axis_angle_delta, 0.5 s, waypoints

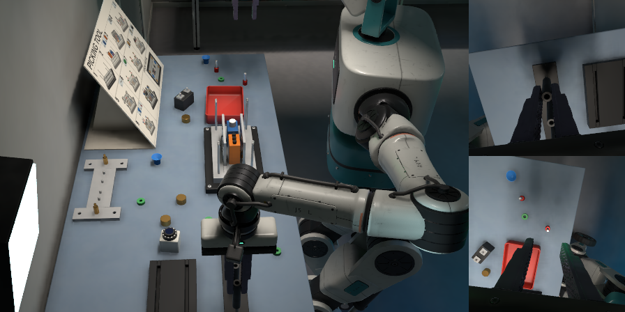R 400 -360 231, 0 0 -100, -98 -20 0, 42. L 306 494 101, 0 0 -100, 98 19 0, 15. Base. Camera 236 1133 981, 9 -75 -65, -99 -14 2

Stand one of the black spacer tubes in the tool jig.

right position: 0.0 0.0 0.0; rotation: 0.08 -0.11 -0.99 0.6
left position: 0.2 -6.3 9.3; rotation: 0.57 0.07 0.82 0.2; gripper: 0.0
base: 0.0 0.0 0.0
